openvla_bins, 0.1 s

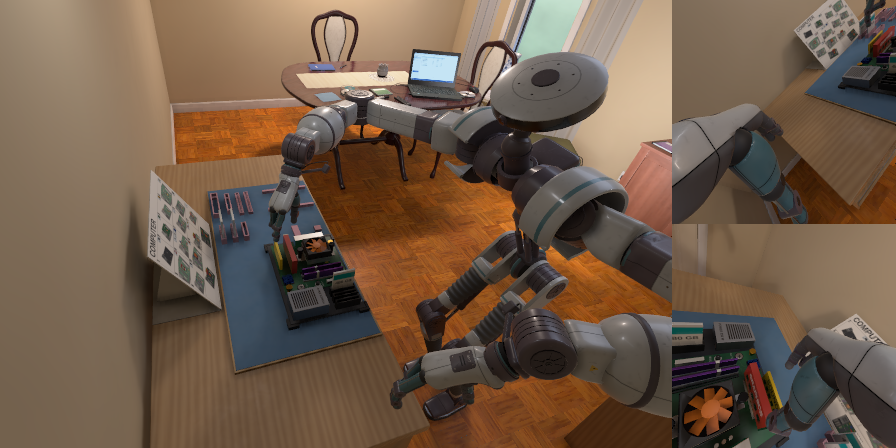R -162 11 1198, -7 77 63, -44 54 -71, 55, tips 21 6 153, 21 109 155, 9 54 93. L 193 339 744, -8 78 62, 100 7 4, 119, tips 22 14 152, 30 -130 154, 6 -130 154. Base. Camera 949, 9 -77 -63

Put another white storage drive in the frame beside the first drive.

111 121 137 130 114 117 118 128 128 128 128 128 128 128 128 128 128 128 128 128 128 128 255 128 128 128 128 128 128 128 128 128 128 128 128
